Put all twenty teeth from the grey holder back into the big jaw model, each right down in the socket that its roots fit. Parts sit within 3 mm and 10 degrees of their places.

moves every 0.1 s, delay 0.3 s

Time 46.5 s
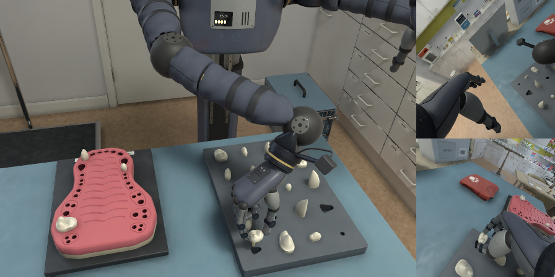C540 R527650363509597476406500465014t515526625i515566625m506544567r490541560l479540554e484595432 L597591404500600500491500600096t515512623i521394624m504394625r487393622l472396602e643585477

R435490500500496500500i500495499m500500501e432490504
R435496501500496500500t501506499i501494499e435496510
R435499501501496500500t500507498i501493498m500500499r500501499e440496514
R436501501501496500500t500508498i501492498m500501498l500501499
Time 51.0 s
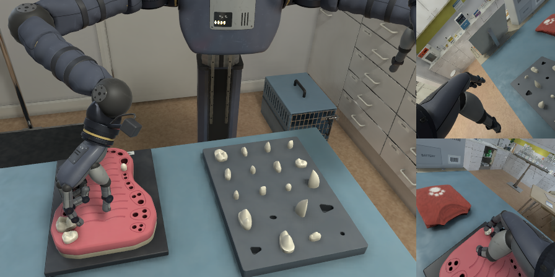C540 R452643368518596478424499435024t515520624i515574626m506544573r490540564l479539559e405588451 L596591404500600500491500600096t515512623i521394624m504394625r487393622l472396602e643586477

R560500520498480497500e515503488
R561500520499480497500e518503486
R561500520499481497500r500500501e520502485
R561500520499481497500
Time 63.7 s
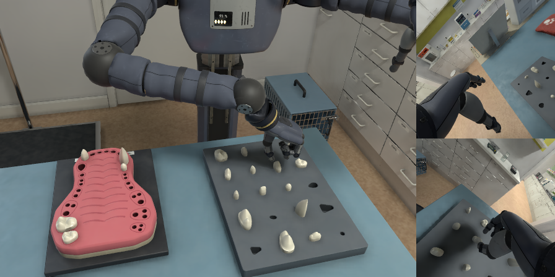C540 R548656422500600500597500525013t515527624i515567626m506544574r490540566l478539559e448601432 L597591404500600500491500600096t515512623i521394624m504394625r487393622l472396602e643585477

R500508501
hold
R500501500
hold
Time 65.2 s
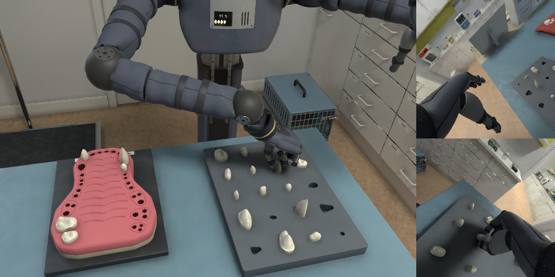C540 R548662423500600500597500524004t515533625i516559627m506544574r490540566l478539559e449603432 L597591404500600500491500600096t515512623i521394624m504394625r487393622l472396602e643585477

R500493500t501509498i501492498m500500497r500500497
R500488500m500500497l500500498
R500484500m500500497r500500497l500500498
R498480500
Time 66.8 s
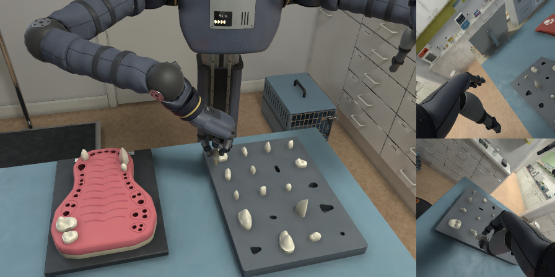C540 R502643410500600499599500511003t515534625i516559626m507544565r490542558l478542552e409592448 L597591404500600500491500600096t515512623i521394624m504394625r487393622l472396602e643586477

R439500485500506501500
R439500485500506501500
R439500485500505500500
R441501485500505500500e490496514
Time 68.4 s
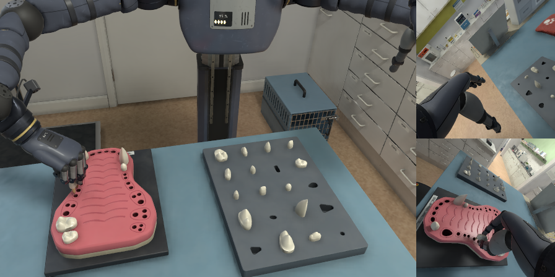C540 R432647392500600500599500489003t515534625i516559626m507544565r490542558l478542552e392592467 L597591404500600500491500600096t515512623i521394624m504394625r487393622l472396602e643585477

R500506499
R500508499500500499500
R501510500
R501511501
R500509501
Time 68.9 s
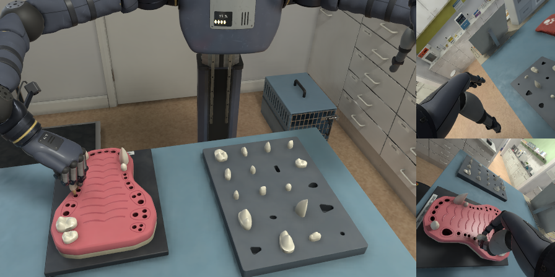C540 R432648391500600500599500489003t515534625i516559626m507544565r490542558l478542552e393592467 L597591404500600500491500600096t515512623i521394624m504394625r487393622l472396602e643585477

R500508500
R500505499
R500503500
hold
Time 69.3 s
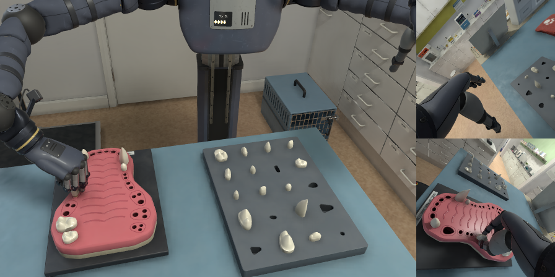C540 R433653391501600500599499489003t515534625i516559626m507544565r490542558l478542552e393594466 L596591404500600500491500600096t515512623i521394624m504394625r487393622l472396602e643585477

hold
R500501500t501504499i501496499
R500500500t501500500i500499500
R500499500t500499500i500502500
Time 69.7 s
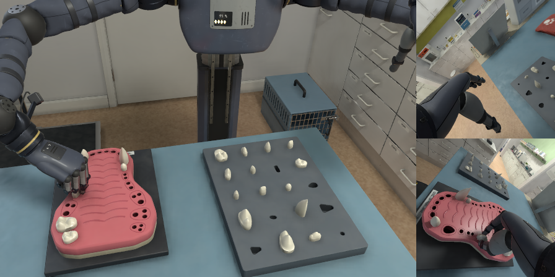C540 R433654391501600500599499489003t515533625i516559626m507544565r490542558l478542552e393594466 L596591404500600500491500600096t515512623i521394624m504394625r487393622l472396602e643585477

R500498500t500498500i500503500
R500495500t500496500i500504500
R500491500t500493500i499508500m500500502r500500502l500500501
R500487500t500493499i499509499m500501504r500499504l501498503
R502485500i499506499m500500504l500499502
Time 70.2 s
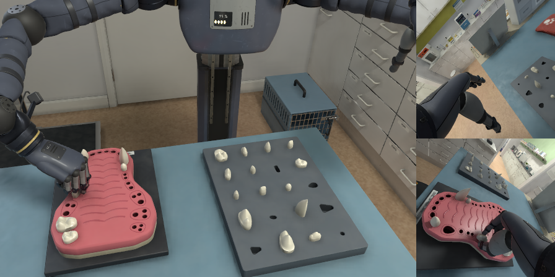C540 R433653391501600500599499489008t516531625i516562626m507544565r490542558l478542552e393594466 L597591404500600500491500600096t515512623i521394624m504394625r487393622l472396602e643585477

R511484500499500500500m500500504r500500504l501498503e499491499
R523483500497498501500r500501503l501498503
R540485499495497501500m500500502r500500502
R555490499493496500500m500500502r500500502l500500502
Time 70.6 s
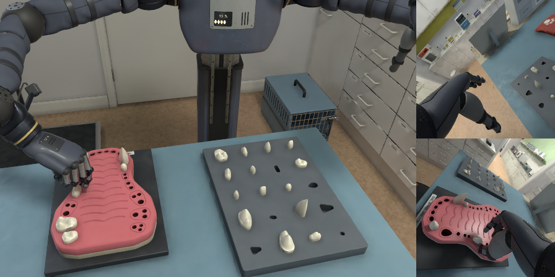C540 R433648391501600500599499489018t515524624i515570625m507544569r490541561l478540555e393593467 L596591404500600500491500600096t515512623i521394624m504394625r487393622l472396602e643585477

R563494499492495500500
R564497499492494501500m499500502r500499501l500500501e515501479
R565499498492494501500r500499501l500500501e517500478
R565500498492495500500m500500502e521502475
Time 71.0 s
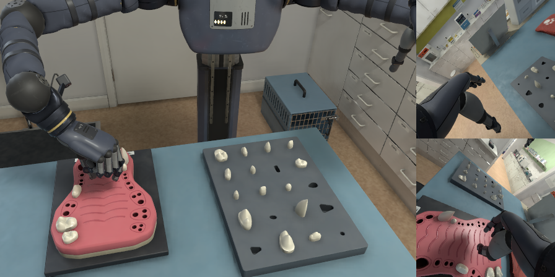C540 R453642391500600491600499494019t515524624i515570625m507544572r490541565l479539558e394591464 L596591404500600500491500600096t515512623i521394624m504394625r487393622l472396602e643585477

R564500499492495499500e524502474
R564500499492495499500i500499500m500500501
R564500499492495499500
R564500499492494499500
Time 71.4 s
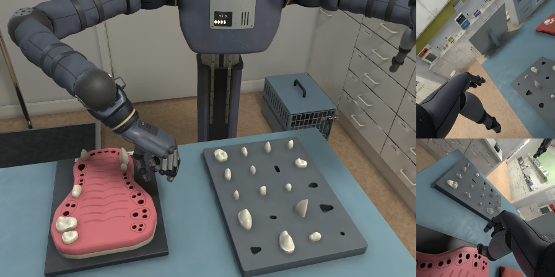C540 R486642390501598478600500504019t515524624i515571625m506544574r490540566l479539559e405592452 L597591404500600500491500600096t515512623i521394624m504394625r487393622l472396602e643585477

R564500499492494499500e540501473
R564501498492495499500e542498475
R563501498491495499500
R562501499492495499500
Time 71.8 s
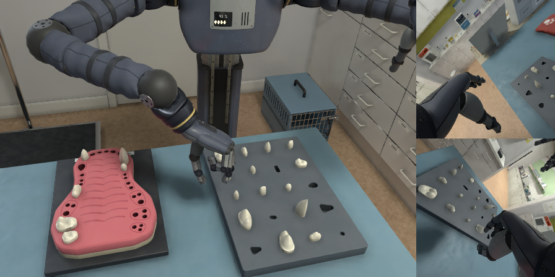C540 R511642390504595468599500511018t515524624i515570625m506544574r490540566l479539559e416593443 L596591404500600500491500600096t515512623i521394624m504394625r487393622l472396602e643585477

R556501499493495499500
R549503499493496498500
R538504499494497498500
R528504499496498499500e523500496
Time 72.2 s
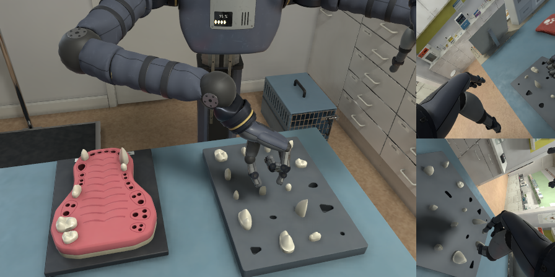C540 R539642389508590458598500519018t515524624i515570625m506544574r490540566l479539559e436593433 L597591404500600500491500600096t515512623i521394624m504394625r487393622l472396602e643585477

R516506499498499500500
R507506499
R501505499
hold
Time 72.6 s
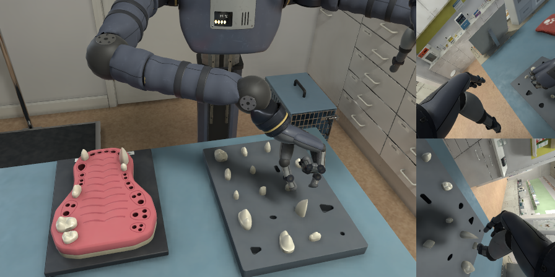C540 R555644389511587452597500523018t515524624i515570625m506544574r490540566l479539559e453595430 L597591404500600500491500600096t515512623i521394624m504394625r487393622l472396602e643585477

R499500500
hold
R500500500t499499500
R500505500499500499500t500503500i501495499m500500499r500500499
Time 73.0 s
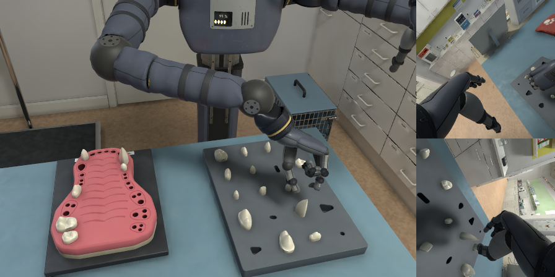C540 R556645389511587452597500523018t515524624i515570625m506544574r490540566l479539559e453596430 L596591404500600500491500600096t515512623i521394624m504394625r487393622l472396602e643585477

R499512500t500501500i500499500m500500501r499500500
R499519500t500503500i500497500m500499500
R499524499t500499500i500502500m500500501r500500501
R500523500i500501500
R501519500
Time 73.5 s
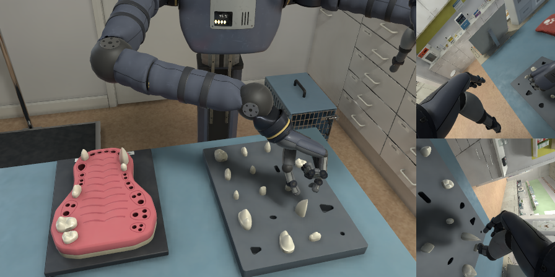C540 R556649388512586451597500523016t515525624i515568625m506544574r490540566l479539559e453599430 L597591404500600500491500600096t515512623i521394624m504394625r487393622l472396602e643585477

R500514500
R500509501
R500504500
R500502500
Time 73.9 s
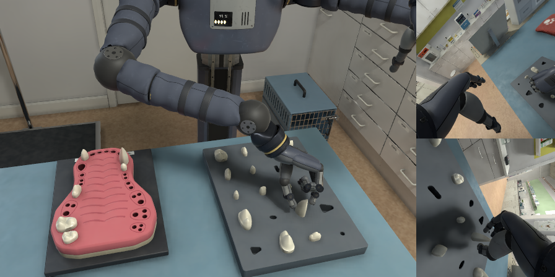C540 R556658388512586451597500523017t515525624i515569625m506544575r490540566l479539559e454603431 L597591404500600500491500600096t515512623i521394624m504394625r487393622l472396602e643585477

hold
hold
R499500500
hold
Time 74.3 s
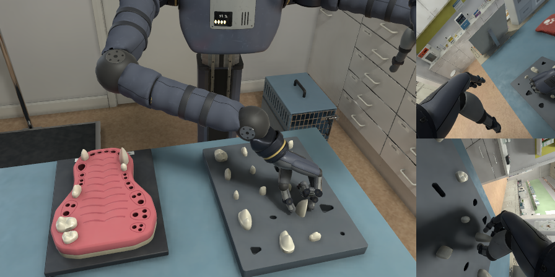C540 R556660388512586451597500523017t515524624i515569625m506544575r490540566l479539559e454604432 L597591404500600500491500600096t515512623i521394624m504394625r487393622l472396602e643585477

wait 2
Rt500504500i500496500
R500500501
Ri500496500
Rt500503500i500496500
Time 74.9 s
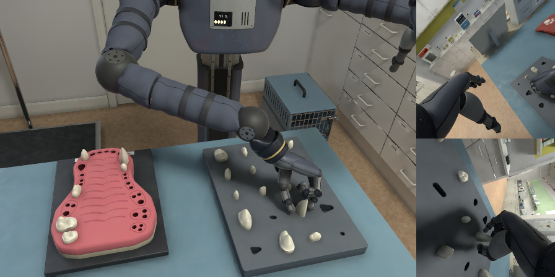C540 R556660388512586451597500523017t515524624i515569625m506544575r490540566l479539559e454604432 L597591404500600500491500600096t515512623i521394624m504394625r487393622l472396602e643585477

Ri500496500
Rt500503500i500495500
Ri500495500
Rt500501500i500498499
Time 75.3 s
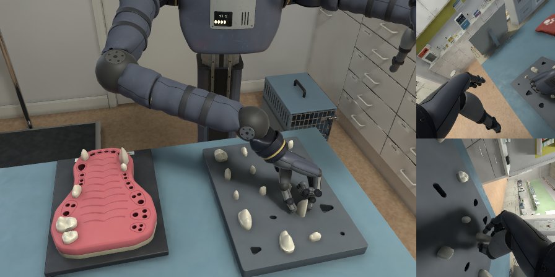C540 R556660388512586451597500523011t515529624i516565625m506544575r490540566l479539559e454605432 L597591404500600500491500600096t515512623i521394624m504394625r487393622l472396602e643585477

R500499500t500505499i501494498m500500497r500500498l500501498
R500497500t500506498r500500497l501500497
R500492500t500508498i501493498m500500497r500500497l501501497
R500488500m500500497r500500497l501501497
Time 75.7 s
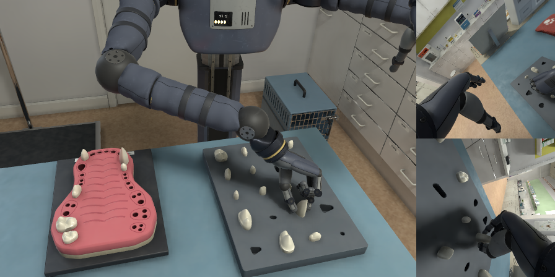C540 R556660389512586451597500523008t515529624i515562626m506544575r490540566l479539559e454604432 L597591404500600500491500600096t515512623i521394624m504394625r487393622l472396602e643585477

R500484500m500500497r500500497
R499480500m500500497r500500497l500500498
R494474501500500501500m500500497r500500497l500500498e493482497
R486470503
